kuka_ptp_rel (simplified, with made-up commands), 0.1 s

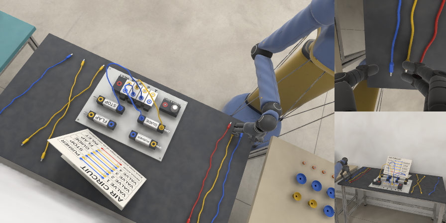R joints -6 13 -21 121 26 -113 79, 504 -179 39, -1 0 -100, 17 -99 0, 56, tips 0 -40 165, 15 39 166, -15 38 166. Torso joints 921. Base. Camera 1057 -478 1251, -32 -10 -94, -56 82 10

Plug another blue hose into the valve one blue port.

PTP_REL {A1 -0.24, A2 -0.20, A3 0.01, A4 -0.56, A5 0.11, A6 0.74, A7 -0.22}
GRIP(56.0)
